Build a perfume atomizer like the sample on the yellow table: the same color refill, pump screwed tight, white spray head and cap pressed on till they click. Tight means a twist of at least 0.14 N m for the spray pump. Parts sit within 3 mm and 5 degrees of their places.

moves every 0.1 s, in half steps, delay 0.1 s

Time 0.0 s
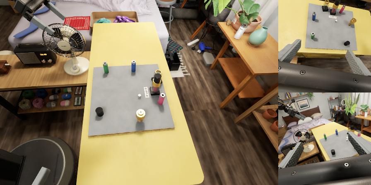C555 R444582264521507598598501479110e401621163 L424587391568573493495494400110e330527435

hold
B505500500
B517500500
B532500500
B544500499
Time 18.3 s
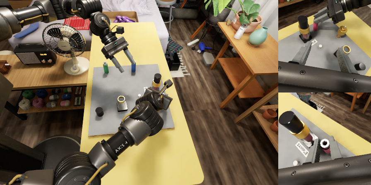C555 R536647351540564565585500447020e466606259 L493624370557562446432500427062e405594443

hold
R496484498
R489458497
R469436493500498500500
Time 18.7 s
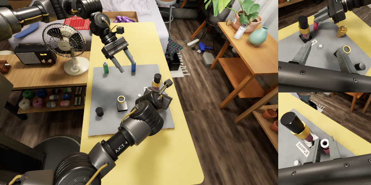C555 R535644351541564565585500447019e467606257 L493624370557562446432500427062e405594443

R438428485500494500500e507512459
R411434475500492500500e503526452
R393444470500492500500e498532453
R386456468500490503500e498528462
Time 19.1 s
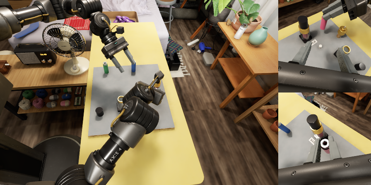C555 R519630347538564567587499451019e468610248 L493624370557562446432500427062e405594443

R383462468500490503500e502512466
R381462469499490501500e515478454
R380462471500490500500e527442443
R381468469499488501500e530422444
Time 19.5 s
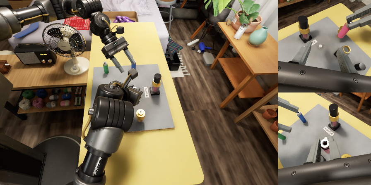C555 R496622341535563569590499456019e470607239 L493624370557562446432500427062e405594443

R387478470500488503500e524420452
R408494475498490504500e518432463
R434516484497492503500e510466475
R462524491499494501500e501494486
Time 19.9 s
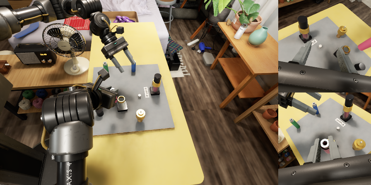C555 R477621336530564571592500462019e474595231 L493624370557562446432500427062e405594443

hold
hold
hold
hold
R516502515
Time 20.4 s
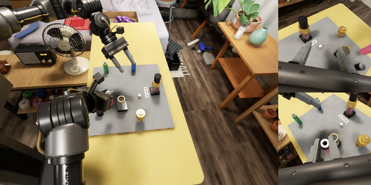C555 R475623335529564571593500463019e474596230 L493624370557562446432500427062e405594443

R534502529
R545504538
R546506537
R537512529
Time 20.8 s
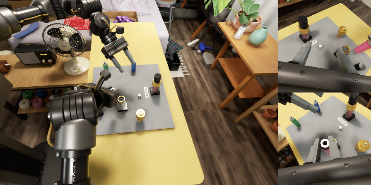C555 R482623341528565571593500463019e473597235 L493624370557562446432500427062e405594443

R524518518
R511524509
R504528502
R500534500
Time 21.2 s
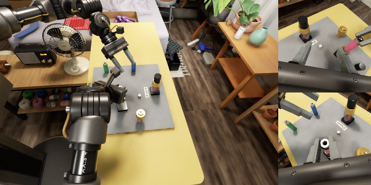C555 R486627344528564571593500463019e472600236 L493624370557562446432500427062e405594443

R499542499
R499552499
R499560499
R500556500
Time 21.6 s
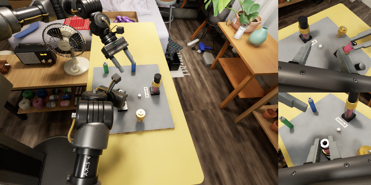C555 R486636344529564571593500463019e470608234 L493624370557562446432500427062e405594443

R500544500
R499524499
hold
hold
